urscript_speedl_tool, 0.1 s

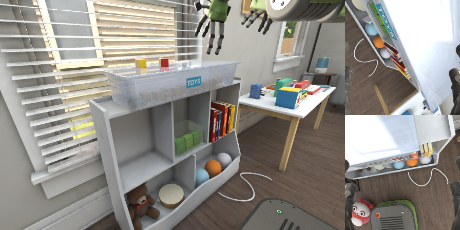R 430 -90 958, -39 87 31, 84 20 51, 126, tips 18 -74 147, 18 74 147, -18 74 147, -18 -74 147. L 140 -22 739, -20 88 44, -21 -47 85, 126, tips 18 74 147, 18 -74 147, -18 -74 147, -18 74 147. Camera 970, -1 38 93, 100 3 0

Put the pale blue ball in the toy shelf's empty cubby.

speedl(in_tool([0.000, 0.000, 0.000, 0.00, 0.00, 0.00]), a=5) # right
rq_move(0) # right
set_thumb([0.000, 0.000, 0.000]) # right
set_index([0.000, 0.000, 0.000]) # right
set_middle([0.000, 0.000, 0.000]) # right
set_ring([0.000, 0.000, 0.000]) # right
speedl(in_tool([-0.212, 0.085, 0.071, -0.07, 0.02, 1.90]), a=5) # left
rq_move(0) # left
set_thumb([0.000, 0.000, 0.000]) # left
set_index([0.000, 0.000, 0.000]) # left
set_middle([0.000, 0.000, 0.000]) # left
set_ring([0.000, 0.000, 0.000]) # left
